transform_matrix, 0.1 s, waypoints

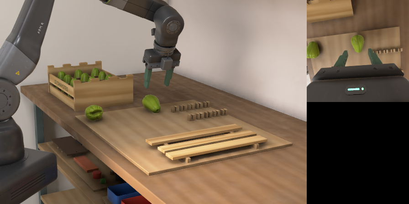R 504 -297 113, 23 27 -93, 76 -65 0, 64. Camera -1004 -939 505, 88 38 -27, 40 -92 1
matrix: 0.604 0.763 0.231 0.504 0.712 -0.647 0.272 -0.297 0.357 0.000 -0.934 0.113; gripper: 0.064

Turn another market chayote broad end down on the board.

matrix: 0.603 0.760 0.242 0.503 0.706 -0.650 0.281 -0.300 0.371 0.001 -0.929 0.103
